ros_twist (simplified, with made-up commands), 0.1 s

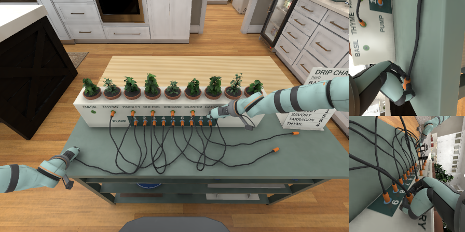R 566 -174 886, 56 4 -83, -7 100 0, 0, tips 16 34 90, 16 42 90, 6 38 52. L 418 462 781, 22 61 -76, -94 34 0, 2, tips 15 -29 89, 16 -50 90, 5 -37 59. Base. Head 0 45. Camera 116 0 1411, 65 0 -76, 0 -100 0

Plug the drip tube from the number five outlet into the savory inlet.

right_twist: {linear: {x: 0.000, y: 0.000, z: 0.000}, angular: {x: 0.00, y: 0.00, z: 0.00}}
right_gripper: {position: 0.000}
right_thumb: {thumb_x: 0.000, thumb_y: 0.010, thumb_z: -0.004}
right_index: {index_x: 0.001, index_y: -0.011, index_z: -0.012}
right_middle: {middle_x: 0.000, middle_y: 0.000, middle_z: 0.000}
left_twist: {linear: {x: 0.000, y: 0.000, z: 0.000}, angular: {x: 0.00, y: 0.00, z: 0.00}}
left_gripper: {position: 0.000}
left_thumb: {thumb_x: 0.000, thumb_y: 0.000, thumb_z: 0.000}
left_index: {index_x: 0.000, index_y: 0.000, index_z: 0.000}
left_middle: {middle_x: 0.000, middle_y: 0.000, middle_z: -0.014}
cmd_vel: {linear: {x: 0.000, y: 0.000}, angular: {z: 0.00}}
head: {pan: 0.00, tilt: 0.00}
